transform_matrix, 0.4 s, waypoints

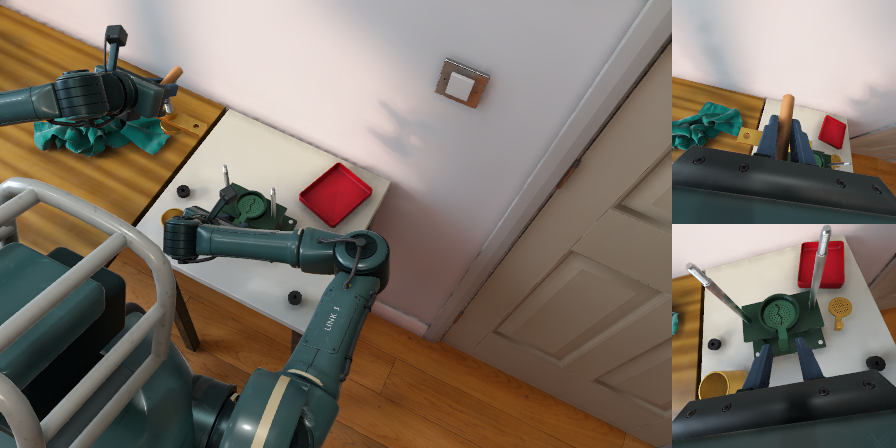R 459 14 122, 63 -10 -77, -14 -99 2, 33. L 552 162 362, 77 -11 -63, -14 -99 1, 17. Base. Camera -45 -272 1138, 49 8 -87, 30 -95 9
right matrix: 0.762 -0.144 0.631 0.459 -0.101 -0.989 -0.104 0.014 0.640 0.016 -0.769 0.122; gripper: 0.033
left matrix: 0.627 -0.140 0.767 0.552 -0.082 -0.990 -0.113 0.162 0.775 0.008 -0.632 0.362; gripper: 0.017
base: 0.000 0.000 0.000

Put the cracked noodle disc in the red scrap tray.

right matrix: 0.762 -0.143 0.632 0.467 -0.101 -0.990 -0.102 0.013 0.640 0.014 -0.768 0.110
left matrix: 0.625 -0.140 0.768 0.551 -0.082 -0.990 -0.113 0.162 0.776 0.008 -0.631 0.363; gripper: 0.001
